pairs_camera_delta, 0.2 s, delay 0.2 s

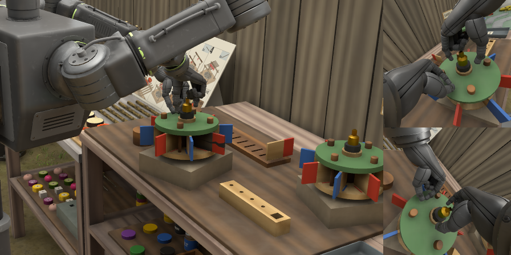R -11 -55 1585, -3 93 36, 70 -24 67, 32, tips 13 8 105, 13 70 106, 5 36 63, -9 33 55, -18 32 50. L -40 -44 1647, -1 100 -7, -100 -1 -2, 0, tips 17 -33 103, 14 -45 103, 6 -37 60, -8 -34 54, -18 -33 48. Base. Camera 705, 3 -93 -36

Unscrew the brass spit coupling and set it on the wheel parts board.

R: position x=+1 y=+0 z=+1 rotation rx=-0.1 ry=+0.0 rz=+0.0 grip=-9 thumb thumb_x=+0 thumb_y=+6 thumb_z=+0 index index_x=+0 index_y=-8 index_z=+0 middle middle_x=+0 middle_y=+0 middle_z=+0 ring ring_x=+0 ring_y=+0 ring_z=+0 little little_x=+0 little_y=+0 little_z=+0 | L: position x=-2 y=+9 z=+3 rotation rx=+0.0 ry=-0.2 rz=+0.5 grip=+6 thumb thumb_x=-4 thumb_y=+7 thumb_z=+2 index index_x=-2 index_y=-8 index_z=+2 middle middle_x=+0 middle_y=+0 middle_z=+0 ring ring_x=+0 ring_y=+0 ring_z=+0 little little_x=+0 little_y=+0 little_z=+0 | base forward=+0 left=+0 turn_left=+0.0
